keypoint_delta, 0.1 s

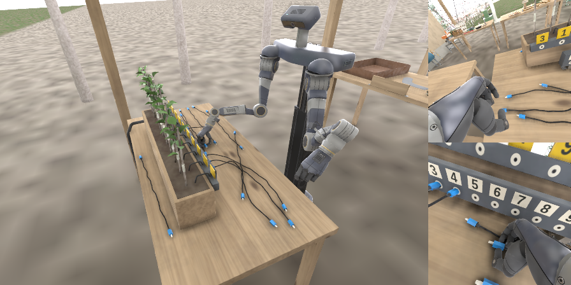R -97 856 1266, 14 92 -37, -93 -1 -38, 5, tips 17 32 107, 18 61 109, 6 44 74, -10 40 66, -22 39 59. L 319 634 699, -20 95 22, 73 0 68, 16, tips 17 -25 107, 17 -68 107, 7 -44 74, -10 -40 66, -21 -39 59. Base. Camera 854, -3 55 84, 100 5 0

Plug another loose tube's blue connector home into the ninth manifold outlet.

R501497500497499497505499501t500504497i501493497m500500499r500500500l501500499 L500500500503500503496500497t500500500i500500500m500500500r500500499l500500500 B500500500
